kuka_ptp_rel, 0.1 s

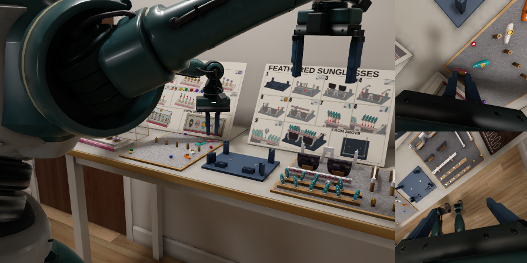R joints 125 44 -110 86 -66 97 -141, 489 -257 297, 0 0 -100, 0 -100 0, 110. L joints 85 26 -96 56 -89 81 87, 601 212 46, 0 0 -100, -83 55 0, 17. Torso joints 333. Base. Camera -120 -647 376, 58 76 -28, 79 -61 1

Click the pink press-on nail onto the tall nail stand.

L: PTP_REL {A1 -0.29, A2 -0.11, A3 -0.05, A4 -0.18, A5 -0.10, A6 -0.28, A7 -0.05}
